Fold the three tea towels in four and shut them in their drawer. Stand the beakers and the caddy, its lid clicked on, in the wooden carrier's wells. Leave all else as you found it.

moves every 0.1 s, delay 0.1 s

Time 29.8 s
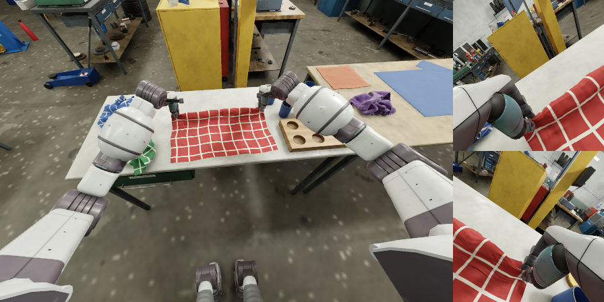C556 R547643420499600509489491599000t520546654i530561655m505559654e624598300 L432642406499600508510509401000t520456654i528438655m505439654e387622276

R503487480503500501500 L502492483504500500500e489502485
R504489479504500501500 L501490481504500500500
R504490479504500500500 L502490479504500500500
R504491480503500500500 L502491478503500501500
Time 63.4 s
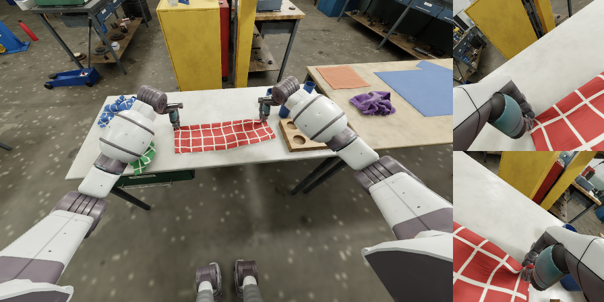C556 R551654408501599486490514598006t522546652i531572655m506573654e619608296 L431653395501599486511486402003t521453652i529430656m506428654e387623275

R499499503t500484500i499512498m500512499 L500499503t500517500i500484498m500488499
R499499503t500495499 L500500503t500506500i500493499
R500500503 L500500503
R500500503t500501500 L500500503
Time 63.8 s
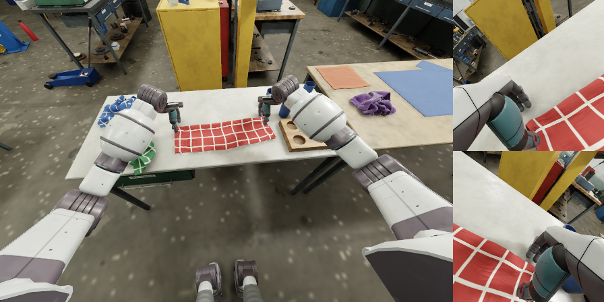C556 R550654409501599486490514598062t521517653i530598654m506599654e618608297 L431653397501599486511486402060t521483653i530402655m506402655e387622276

R500500503 L499499503
R499499503 L499499503
R499500503 L499500503
R499499503 L500500504
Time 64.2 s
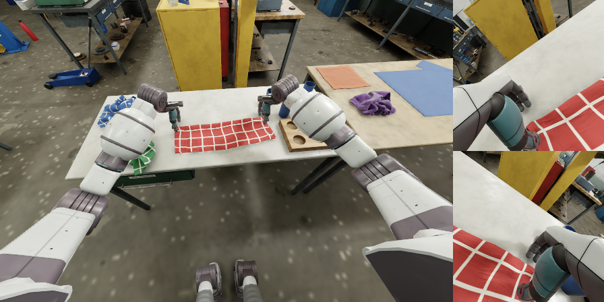C556 R550654410501599486490514598061t521517653i530599654m506599654e618608297 L431653398501599486511486402061t521483653i530402655m506402655e388622277

R500499503 L500500504
hold
R500500501
hold
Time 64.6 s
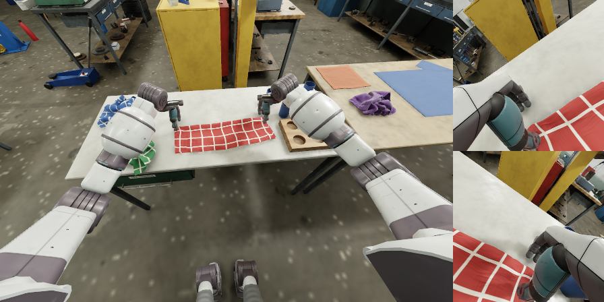C556 R550654411501599486490514598061t521517653i530599654m506599654e617607298 L431653399501599486511486402061t521483653i530402655m506402655e388622278

hold
R500494500501500500500 L500494500501500500500
R500487500503500500500 L500487500503500501500
R499477500505500500500 L500478499505500501500
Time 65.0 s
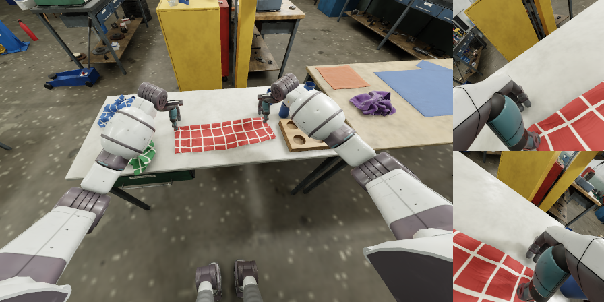C556 R550652411501599487490513599061t521517653i530599654m506599654e617607298 L431652399501599487511487401061t521483653i530402655m506402655e388622277

R498472498506500501500 L500473499506500501500
R497469499507500501500e507497497 L500470499507500500500
R498471499506500501500e506497497 L500471500506500500500
R498478499505500501500e504498498 L500478500505500501500
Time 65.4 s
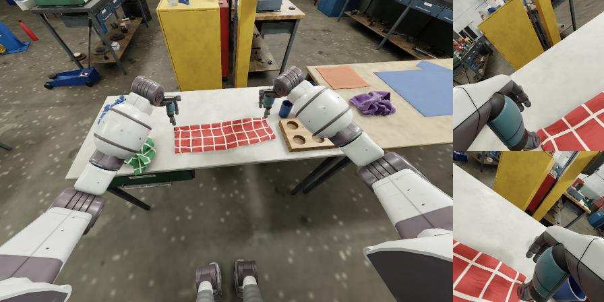C556 R549641412501600496490504599061t521517653i530599654m506599654e620605297 L431641399500600496511496401061t521483653i530402655m506402655e386621277

R499484500 L500485501
R499495500501500500500 L500494500501500500500
hold
hold
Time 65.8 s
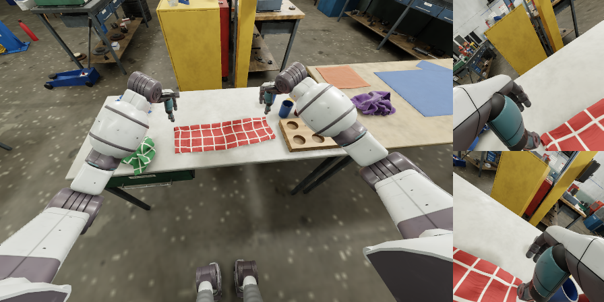C556 R549636412500600500490500599061t521517653i530599654m506599654e622605297 L431635400500600500511500401061t521483653i530402655m506402655e385620277

R500500500
L501500498t500496500i500502500m500502500
L501500490502500500500t500493500i500505500m500506500
L500501480505500501500t500490500i500509500m500509500e487505478
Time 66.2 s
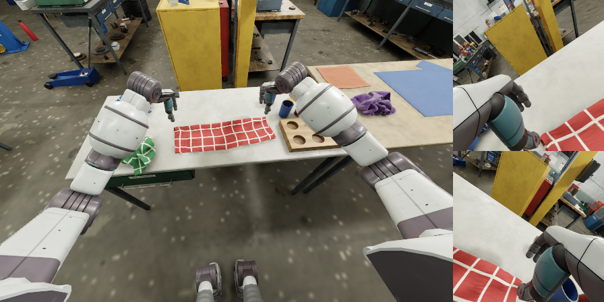C556 R549636412500600500490500599061t521517653i530599654m506599654e622605297 L431635399500600500511500401058t522481653i530402655m506403655e385620276

L499502467508500501500t500489500i500511500m500511500
L499502457511500501500t500495500i500507500m500502500
L499504452512500501500t500494499i500504499m500502499
L499505451512500501500t500501500i500501500m500502500
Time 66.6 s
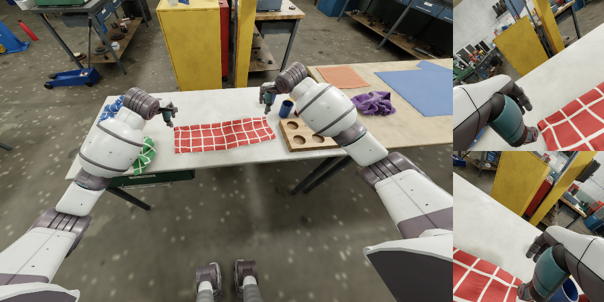C556 R549636412500600500490500599061t521517653i530599654m506599654e622605297 L431636385498599512511512401038t522471653i530413655m506411655e378623263

L498506452511500502500t500498500i500503500m500505500
L498508452511500502500t500498500
L498508453512500501500t500492498i500505499m500502499e484501437
L498508452512501501500t501482495i500511497m500505498
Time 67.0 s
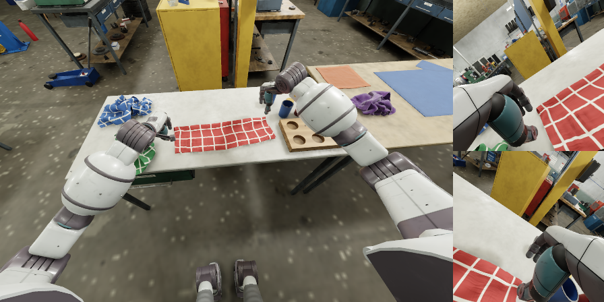C556 R549636412500600500490500599061t521517653i530599654m506599654e622605297 L430638367496596529510529405032t522468653i530416654m506416654e371627238

L497508453513500502500t500501500i500499500m500500501
L498509454513500502500t500499500i500501500m500502500
L498511454513500502500t499509503i500495502m500498501e493488433
L497511454514500502500t499505502i500498501e485476438
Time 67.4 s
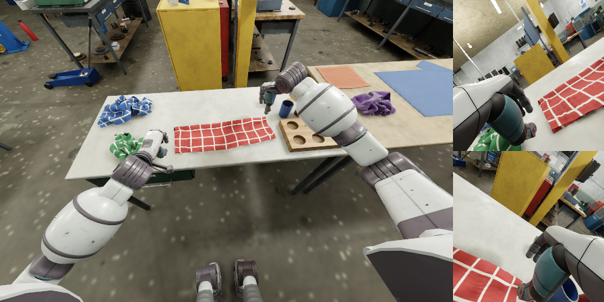C556 R549636412500600500490500599061t521517653i530599654m506599654e622605297 L429641349495589546509546412024t522463652i530419654m506417654e367627211

L497513453515500502500m500499500e485472442
L497516453515500502500e492476443
L497516456515500502500e508485439
L496517460515500502500e527496434
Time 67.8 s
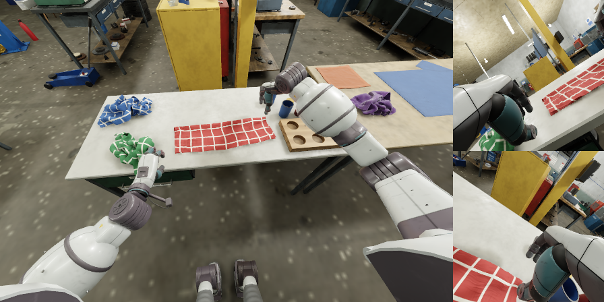C556 R549636412500600500490500599061t521517653i530599654m506599654e622605297 L428645330493577563508563423030t521467654i530417655m506417654e362617187

L493521466514500502500
L489525472514500502500e539504446
L485529477513500502500e524499465
L481535480512500501500e508495482
